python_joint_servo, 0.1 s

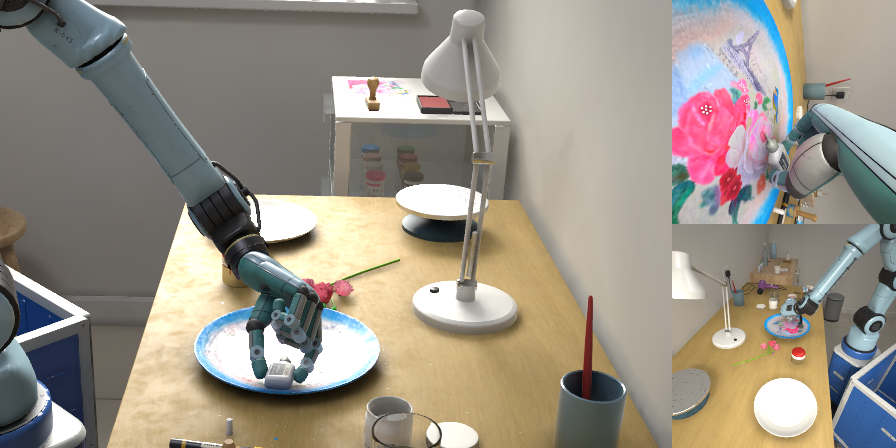R joints -64 -13 37 122 -84 54 78, 598 270 28, 43 -59 -68, 81 59 0, 19, tips 18 30 148, 18 81 149, 8 53 77, -12 49 70, -26 49 63. Camera 1479 -583 727, -63 68 -37, 73 69 3
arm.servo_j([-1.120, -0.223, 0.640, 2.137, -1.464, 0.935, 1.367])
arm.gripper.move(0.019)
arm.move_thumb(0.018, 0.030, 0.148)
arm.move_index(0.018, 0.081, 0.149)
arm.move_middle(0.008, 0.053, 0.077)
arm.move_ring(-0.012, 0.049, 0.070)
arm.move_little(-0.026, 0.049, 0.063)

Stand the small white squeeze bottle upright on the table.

arm.servo_j([-1.113, -0.222, 0.593, 2.133, -1.390, 0.929, 1.282])
arm.gripper.move(0.004)
arm.move_thumb(0.018, 0.036, 0.147)
arm.move_index(0.018, 0.075, 0.148)
arm.move_ring(-0.012, 0.049, 0.068)
arm.move_little(-0.025, 0.049, 0.062)
